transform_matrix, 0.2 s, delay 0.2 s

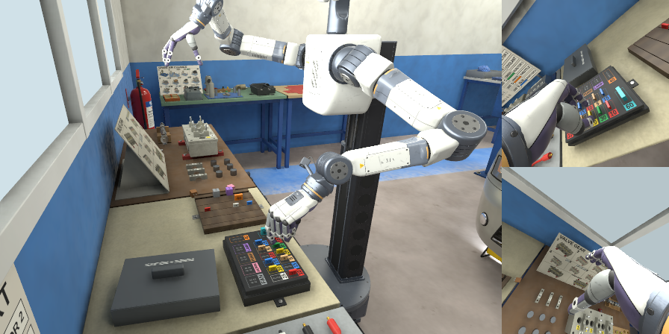R 595 -63 1261, 0 0 -100, 100 0 0, 96, tips 15 -12 123, 21 106 124, 4 106 125, -13 107 122, -28 104 102. L 385 508 879, 10 1 -100, -99 -14 -10, 12, tips 15 -28 123, 15 -66 126, 7 -45 63, -10 -43 56, -22 -42 51. Base. Camera 579 1133 1352, -17 -90 -39, -98 19 0
right matrix: -0.001 1.000 0.000 0.595 1.000 0.001 0.000 -0.063 0.000 0.000 -1.000 1.261; gripper: 0.096; thumb: 0.015 -0.012 0.123; index: 0.021 0.106 0.124; middle: 0.004 0.106 0.125; ring: -0.013 0.107 0.122; little: -0.028 0.104 0.102
left matrix: 0.140 -0.985 0.097 0.385 -0.990 -0.140 0.006 0.508 0.008 -0.097 -0.995 0.879; gripper: 0.012; thumb: 0.015 -0.028 0.123; index: 0.015 -0.066 0.126; middle: 0.007 -0.045 0.063; ring: -0.010 -0.043 0.056; little: -0.022 -0.042 0.051
base: 0.000 0.000 0.000

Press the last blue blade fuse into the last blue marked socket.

right matrix: -0.001 1.000 0.000 0.595 1.000 0.001 0.001 -0.063 0.001 0.000 -1.000 1.261
left matrix: 0.123 -0.990 0.065 0.393 -0.992 -0.123 0.000 0.422 0.008 -0.065 -0.998 0.892; gripper: 0.013; thumb: 0.015 -0.027 0.124; index: 0.015 -0.067 0.126; middle: 0.007 -0.043 0.072; ring: -0.010 -0.040 0.064; little: -0.022 -0.040 0.056
